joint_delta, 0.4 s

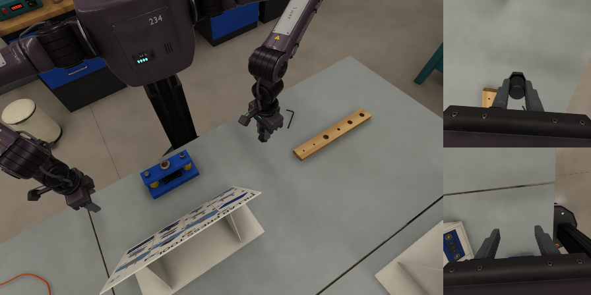R joints 113 83 -126 120 -77 -4 31, 360 -367 123, 0 0 -100, -100 -8 0, 60. L joints 109 54 -118 118 -74 4 72, 415 227 157, 1 0 -100, -99 -16 -1, 25. Torso joints 822. Base. Camera 817 -53 856, -51 16 -85, 43 90 -9

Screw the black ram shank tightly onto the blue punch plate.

R499500499500501499499500 L514327529526527541716476 B500500500
